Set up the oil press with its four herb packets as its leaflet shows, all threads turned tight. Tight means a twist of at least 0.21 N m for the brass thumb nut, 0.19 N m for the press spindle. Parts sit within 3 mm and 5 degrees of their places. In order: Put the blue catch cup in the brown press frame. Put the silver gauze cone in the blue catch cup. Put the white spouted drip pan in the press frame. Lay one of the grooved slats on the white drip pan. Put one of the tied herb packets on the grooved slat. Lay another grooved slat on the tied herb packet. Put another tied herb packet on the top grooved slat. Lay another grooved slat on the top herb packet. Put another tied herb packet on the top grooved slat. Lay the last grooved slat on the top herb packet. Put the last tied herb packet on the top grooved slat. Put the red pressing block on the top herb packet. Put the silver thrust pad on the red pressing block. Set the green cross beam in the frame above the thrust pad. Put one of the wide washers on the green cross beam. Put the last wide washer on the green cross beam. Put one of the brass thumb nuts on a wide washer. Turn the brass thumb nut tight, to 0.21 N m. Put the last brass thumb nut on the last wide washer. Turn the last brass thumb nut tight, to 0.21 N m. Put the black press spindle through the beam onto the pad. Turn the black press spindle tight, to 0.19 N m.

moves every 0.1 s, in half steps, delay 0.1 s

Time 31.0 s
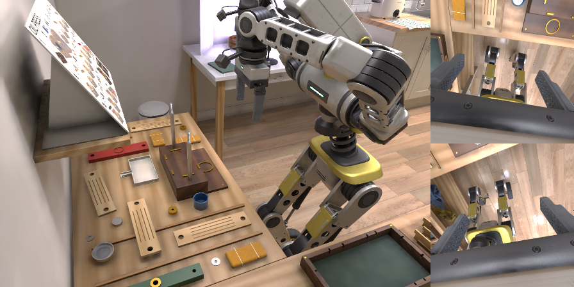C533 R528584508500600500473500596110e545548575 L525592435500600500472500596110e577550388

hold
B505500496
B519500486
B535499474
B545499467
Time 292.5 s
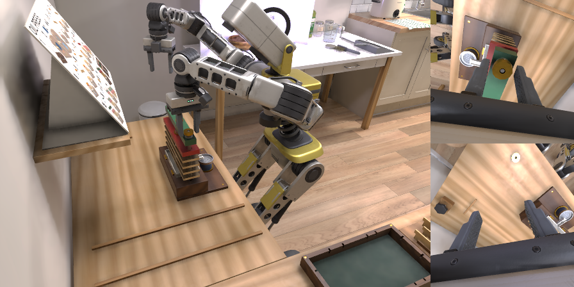C533 R451609545500600500598500478066e480577607 L484621449500600500421500439039e549578421

L500498502500388500500
L500500500500388500500e508480512
L500500500500388502500
L500500500500388502500
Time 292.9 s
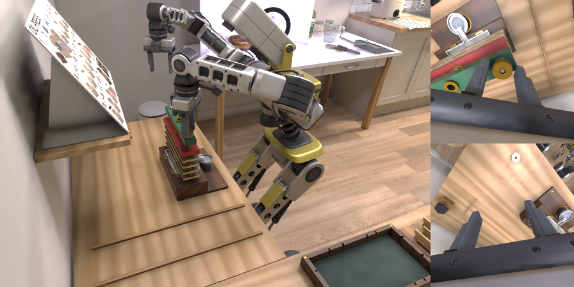C533 R451610545500600500598500478066e480577607 L484621449500600500492500400039e551573424

L500500500500388500500e506476518
L500500500500388500500
L500498500500388500500
L500500500500388500500e502490508
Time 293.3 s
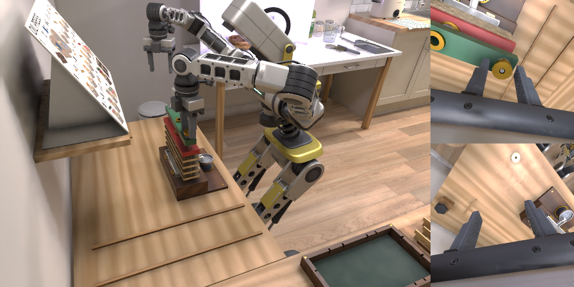C533 R451609545500600500598500478066e480577607 L484621449500600500569500427039e552569427

L500500500500392500500
L500500500500422500500e500500500
L500500500500456500483e496508494
L500502498500480500500
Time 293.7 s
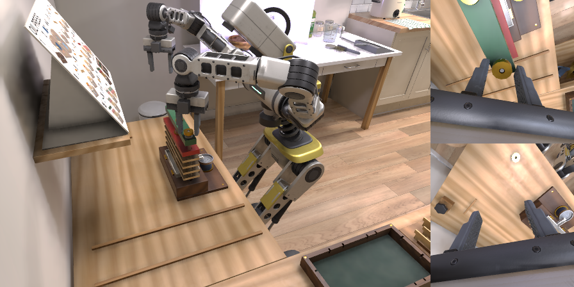C533 R451609545500600500598500478066e480577607 L484620450500600500599500485037e552569427

L500500500
hold
L500500500500500500492
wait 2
L500500500500542500500
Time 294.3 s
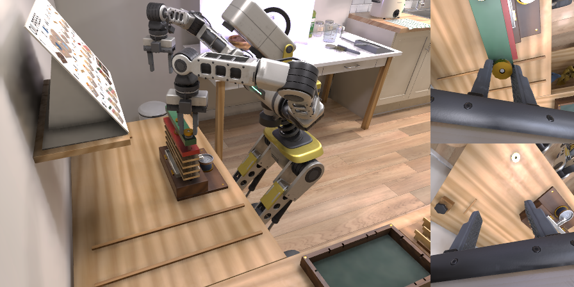C533 R451609545500600500598500478066e480577607 L484620449500600500600500491029e552569427

L500500500500586500500
L500500500500604500500
L500500500500604500500
L500500500500602500500
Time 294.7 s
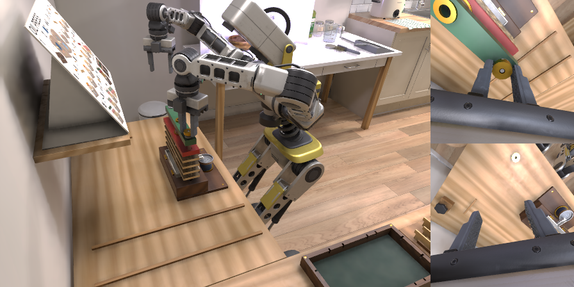C533 R451609545500600500598500478066e480577607 L484621449500600500570500429029e551573424

L500500500500602500500
L500500500500604500500e494514492
L500500500500604498500
L500500500500604498500
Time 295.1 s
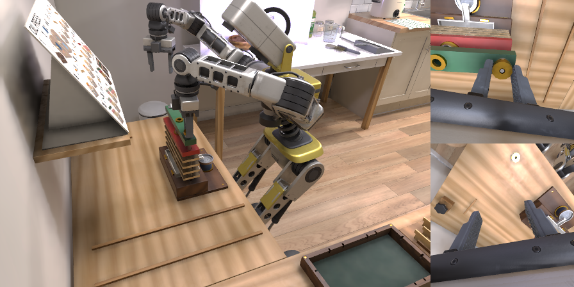C533 R451609545500600500598500478066e480577607 L484621449500600500502500400029e549577421

L500500500500604500500
L500500500500604500500e496514492
L500500500500604500500
L500500500500604500500
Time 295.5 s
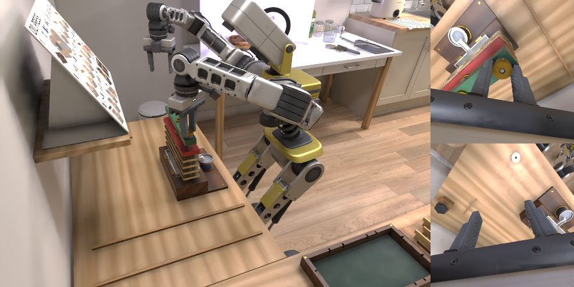C533 R451609545500600500598500478066e480577607 L484621449500600500431500427029e547581420

L500500500500604500500
L500500500500602500500e496512496
L500500500500602500500
L500500500500604500500
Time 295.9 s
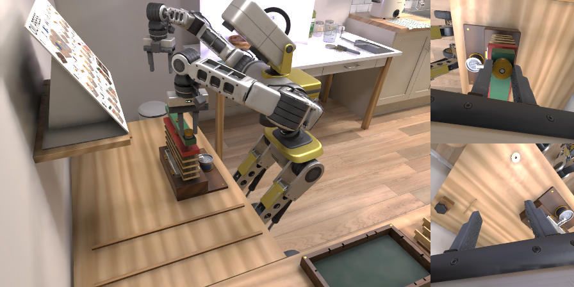C533 R451610545500600500598500478066e480577607 L484621449500600499400500495029e546584419

L500500500500604498500
L500500500500604498500e494510498
L500500500500604498500e502496502
L500502500500604500500
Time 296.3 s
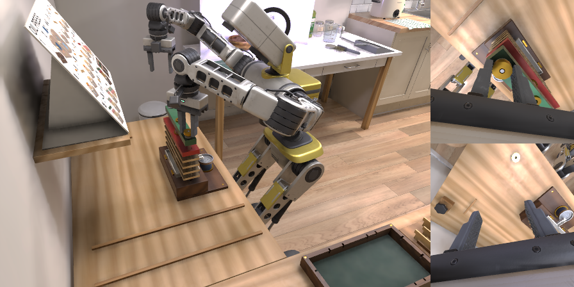C533 R451609545500600500598500478066e480577607 L483621449500600500425500566029e545586418

L500502500500604500500e498504498
L500502500500604498500
L500502500500598498500
L500502500500572498500
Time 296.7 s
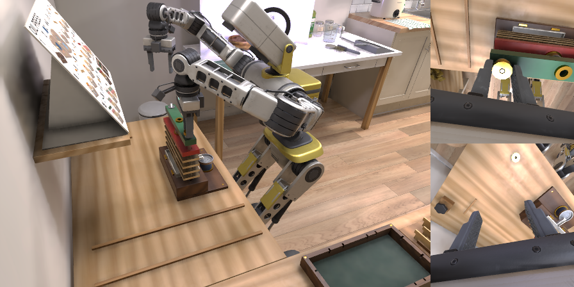C533 R451609545500600500598500478066e480577607 L483621449500600500491500600029e544588418

L500500500500542500510
L500500500500518500500
L502500500500496500500
L500500500500454500500e506490502
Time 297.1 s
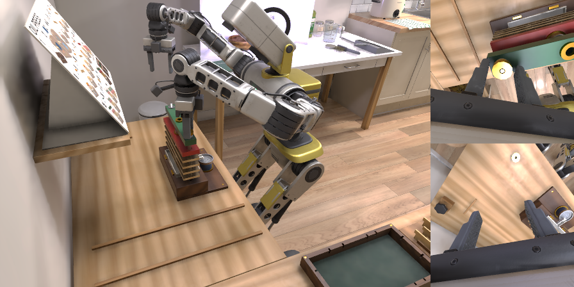C533 R451609545500600500598500478066e480577607 L483621449500600500510500600039e544589417

L500500500500412500500
L500500500500392500500
L500500500500388500500e508484504
L500500500500386500500
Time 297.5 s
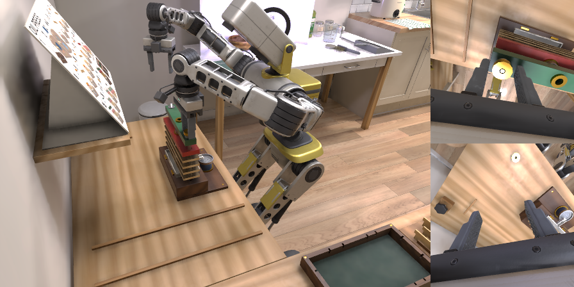C533 R451609545500600500598500478066e480577607 L484621449500600500440500580039e545586418

L500500500500386502500
L500500500500388500500e508482506
L500500500500388500500
L500498500500388500500
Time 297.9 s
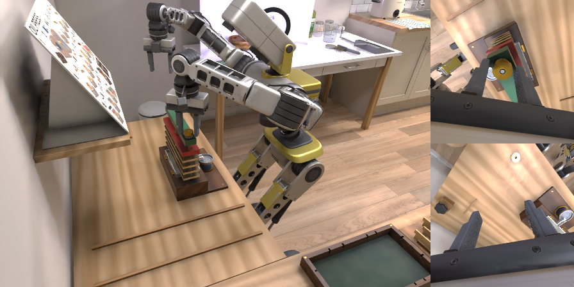C533 R451609545500600500598500478066e480577607 L484621449500600500402501519039e546583419

L500500500500388500500
L500500500500388502500e508478510
L500500502498388500500
L500498502500388500500
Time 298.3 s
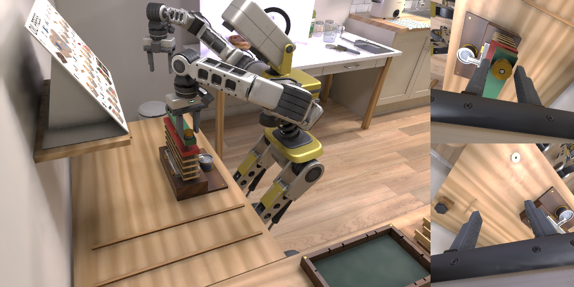C533 R451609545500600500598500478066e480577607 L484621449500600500427500432039e548578421

L500500500500388500500
L500500498500388502500e510478512
L500500500500388500500
L500500500500388500500
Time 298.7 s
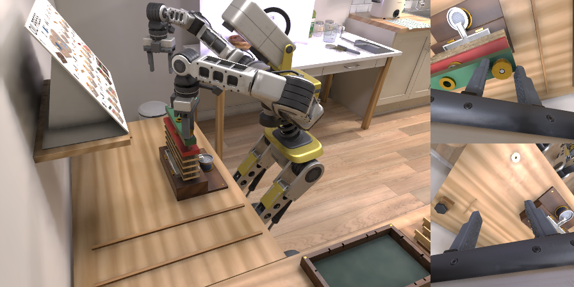C533 R451609545500600500598500478066e480578607 L484621449500600500501500400039e550574423

L500500500500388500500
L500500500500388500500e508474516
L500500500498388500500
L500500500498388500500
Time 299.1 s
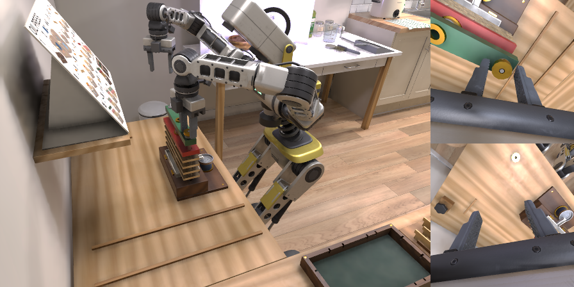C533 R451609545500600500598500479066e480577607 L484621449500600500575500434039e552569426

L500500500500394500500e504494506
L500500500500422500500
L500500500500454500483
L500498500500480500500
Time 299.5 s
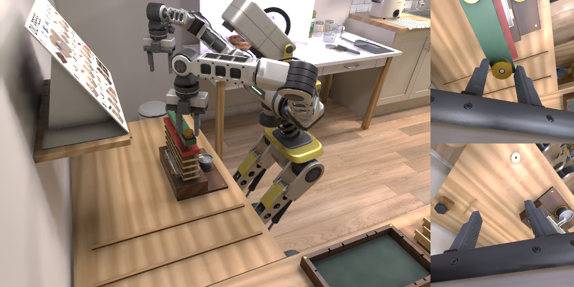C533 R451609545500600500598500478066e480577607 L484621449501600500599499484039e552568427

L500500500500494500500
hold
hold
L500500500500500500492
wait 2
L500500500500546500500
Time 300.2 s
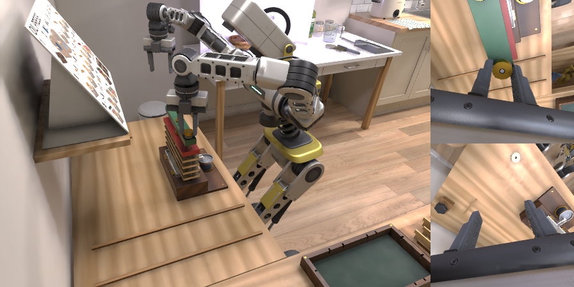C533 R451609545500600500598500478066e480577607 L484621449500600500599500489029e552568428

L500500500500594500500
L500500500500612500500
L500500500500612500500
L500500500500612500500e494520486
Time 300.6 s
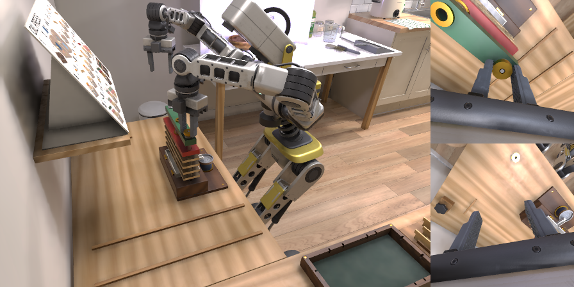C533 R451609545500600500598500478066e480577607 L484621449500600499565499424029e551573424

L500500500500612500500
L500500500500612500500
L500500500500612498500e492518490
L500500500500612498500
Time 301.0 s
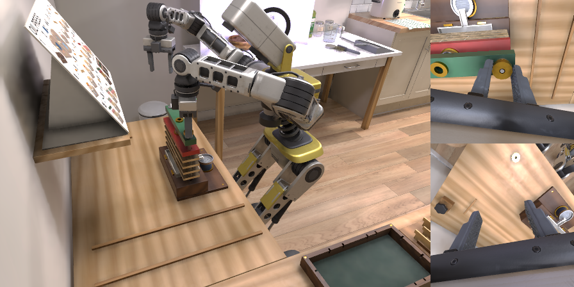C533 R451609545500600500598500478066e480577607 L484621449500600500488500401029e549577421

L500500500500612500500
L500500500502614500500e494516492
L500500500500614500500
L500500500500612500500
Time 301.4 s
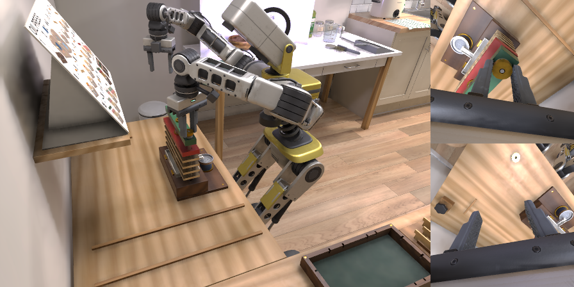C533 R451609545500600500598500478066e480577607 L484621449500600500424500435029e548580420

L500500500500612498500
L500500500500612498500e494514496
L500500500500612500500
L500500500500612500500
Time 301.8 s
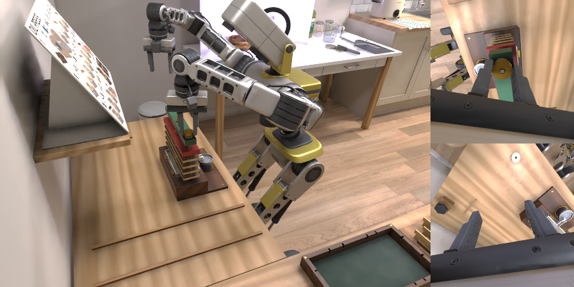C533 R451610545500600500598500478066e480577607 L483621449500600499401500512029e546584419

L500500500500614498500
L500500500500614498500e496508498
L500502500500612498500e504494502
L500502500500612500500
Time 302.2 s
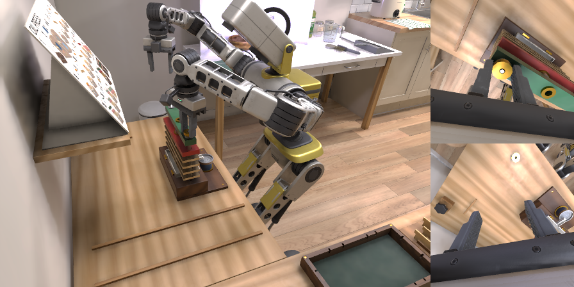C533 R451609545500600500598500478066e480577607 L483621449500600500451500587029e545586418

L500502500500606500500
L500500500500578498500e496506498
L500500500500544498511
L500500500500518500500
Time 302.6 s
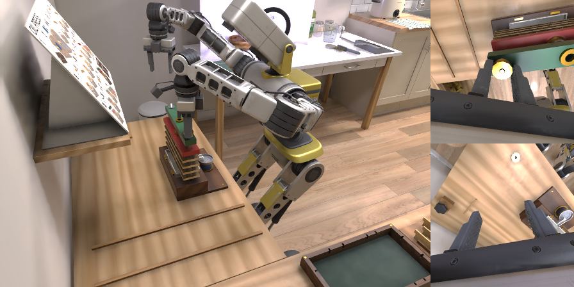C533 R451609545500600500598500479066e480577607 L483621449500600500505500600029e544588418

L500500500500498500500
L500500500500454500500
L500500500500410500500
L500500500500390500500e510484504
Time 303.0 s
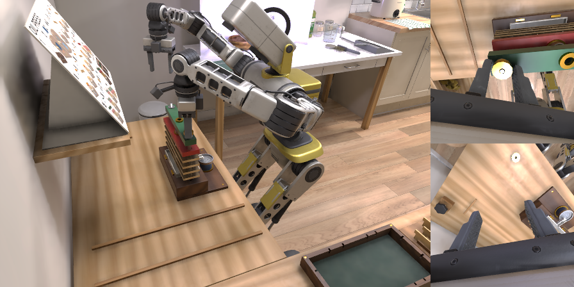C533 R451609545500600500598500478066e480577607 L483621449500600500476500597040e545587418

L500500500500388500500
L500500500500388502500
L500500500500388502500e508482506
L500500500500388500500
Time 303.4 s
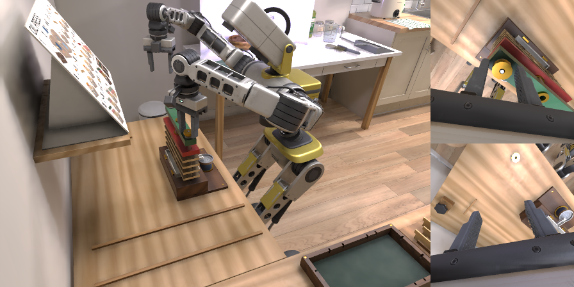C533 R451609545500600500598500478066e480577607 L483621449500600500412500547040e547583419

L500498500500388500500
L500500500500388500500
L500500500500388500500e508480508
L500500502500388500500
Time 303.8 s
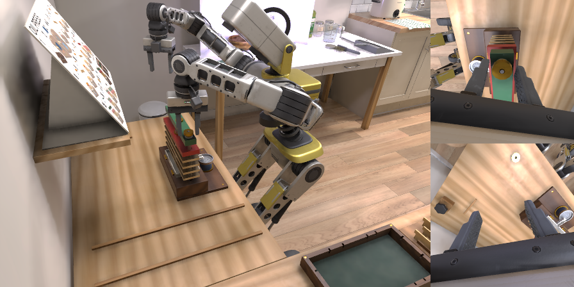C533 R451609545500600500598500478066e480577607 L483621449501600500406500467040e548580420

L500500502500388502500
L500500500500388500500e510480510
L500500498500388500500
L500500500500388500500
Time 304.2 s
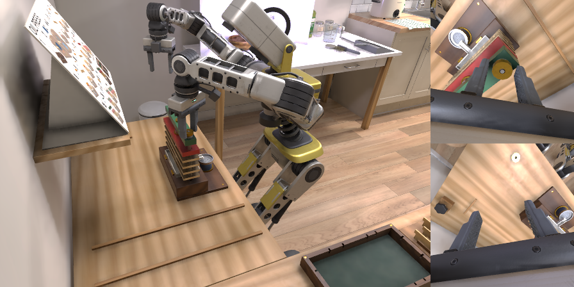C533 R451609545500600500598500478066e480577607 L483621449500600500461500408040e550576422

L500500500500388500500e508478514
L500500500500388500500
L500498500498388500500
L500500500498388500500
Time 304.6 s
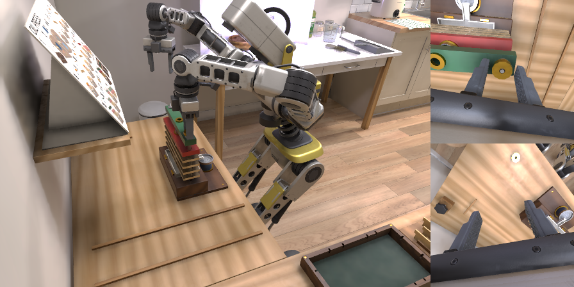C533 R451609545500600500598500478066e480577607 L483621449500600500533500406040e551572424

L500500500500386500500
L500500500500386502500
L500500500500394502500e504490508
L500500500500424500500e500500500
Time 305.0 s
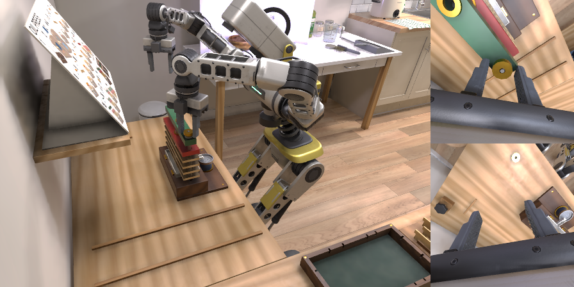C533 R451609545500600500598500478066e480577607 L484621449500600500595500470040e552568428

L500500500500456500483e496508492
L500500500500480500500
hold
hold
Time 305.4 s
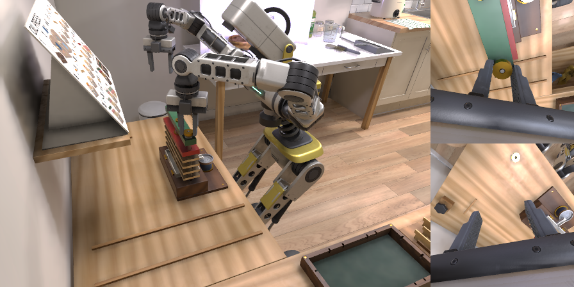C533 R451609545500600500598500478066e480577607 L483621449500600500599500490028e552569427

L500500500500544500494
L500500500500586500500
L500500500500604498500
L500500500500606498500
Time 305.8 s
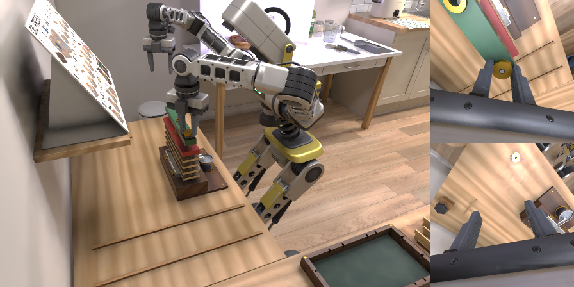C533 R451609545500600500598500478066e480577607 L484621449500600500582500443027e551572424

L500500500500606500500
L500500500500606500500e496516490
L500502500500606500500
L500502500500606500500
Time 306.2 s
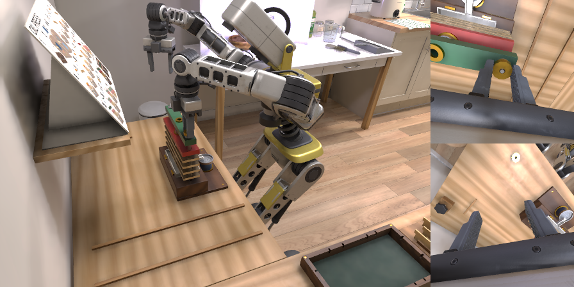C533 R451609545500600500598500478066e480577607 L484621449500600499517499402027e549577422

L500502500500606498500
L500502500500606498500e494514494
L500502500500606500500
L500502500502606500500
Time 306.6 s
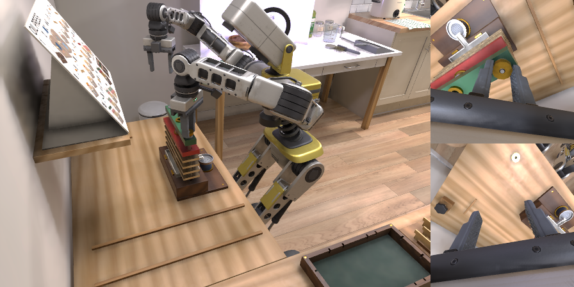C533 R451609545500600500598500478066e480577607 L484621449500600499442499418027e548580420

L500502500500606500500
L500502500500606500500e496514494
L500502500500606498500
L500502500500602498492
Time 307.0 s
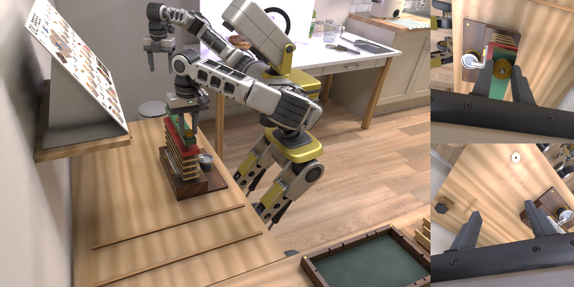C533 R451609545500600500598500478066e480577607 L483621449500600500401500483027e546584419

L500502500500584498500
L500500500500564500500
L500500500500554500500
L500500500500552500500e498502500
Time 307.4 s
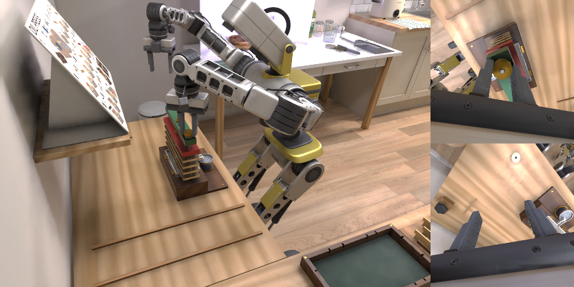C533 R451609545500600500598500478066e480577607 L483621449500600500406500535027e545587418

L500500500500552498500
L500500500500552498500
L500500500500554500500
L500500502500554500500e502496500
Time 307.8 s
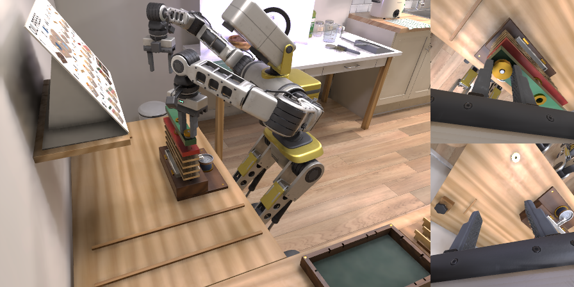C533 R451609545500600500598500478066e480577607 L483621449500600500423501563029e545587418

L500500500500554500500e506488502
L500500500500554500492
L500500500500552500500
L500500500500548500500
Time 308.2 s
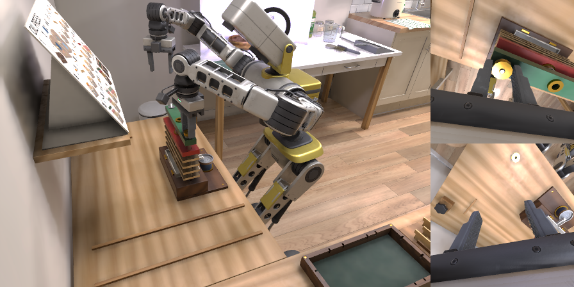C533 R451609545500600500598500478066e480577607 L483621449500600500453500588030e545586418

L500500500500530500500
L500500500500512500500
L500500500500502500492
hold
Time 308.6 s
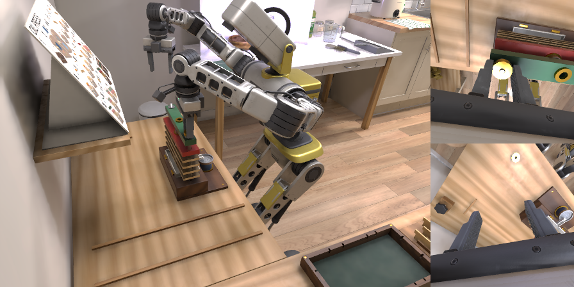C533 R451609545500600500598500478066e480577607 L484621449500600500470500595028e545588417

hold
hold
hold
L500500500500498500513
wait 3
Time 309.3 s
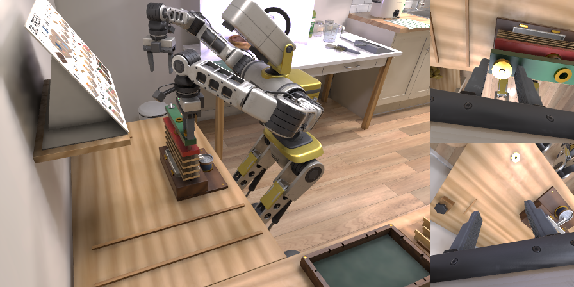C533 R451609545500600500598500478066e480577607 L484621449500600500470500595041e545588417

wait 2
L500484500e504478510
L502468500e506464516
L506466498500494500500e510472510
R502502500500498500481 L510476494500486500500e510484504
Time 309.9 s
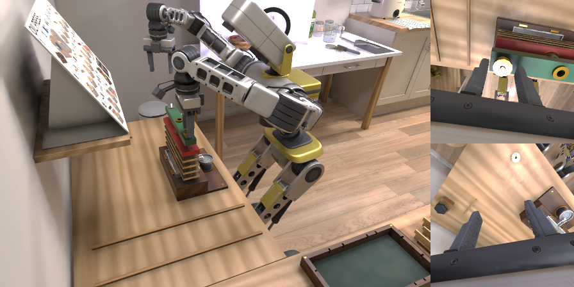C533 R451609545500600500598500478066e480577607 L484617449500600500469500595041e546583419

R506518502500494500500 L512482488500480500500e518484502
R512536506500490500500 L518484486500476500500e524480499
R514542510500488500500 L527488477500472500500e534486491
R514542508500486500500 L539494467500470500500
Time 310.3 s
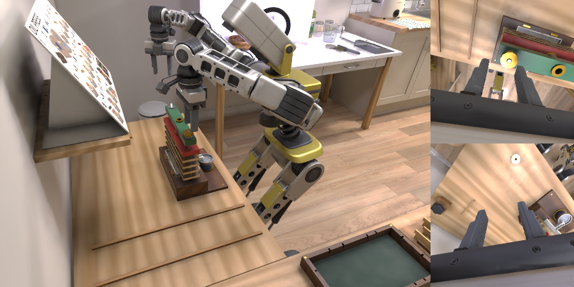C533 R453614546500600500599500484047e479580610 L487613447500600500454500589041e551579419

R516544506500486500500 L545506459500474500500
R518548508500484500500 L545514457500482500500
R522562511500482500500 L537516465500490498500
R524574513500478500500 L529518471500492498500
